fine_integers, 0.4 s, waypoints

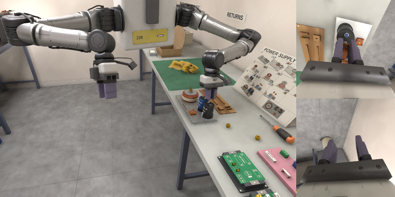R 485 -329 1110, 40 -8 -91, 90 24 37, 46. L 449 159 973, 20 -4 -98, -18 -98 0, 16. Base. Camera 1048 -411 1429, -79 33 -52, 38 92 0
48465,-32908,110972,17151,21557,2632,4605,44933,15872,97323,30923,-2859,3242,1557,0,0,0

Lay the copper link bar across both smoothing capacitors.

48450,-32891,110976,17152,21558,2632,4605,44954,15870,95067,30904,-2996,3228,843,-8,2,0
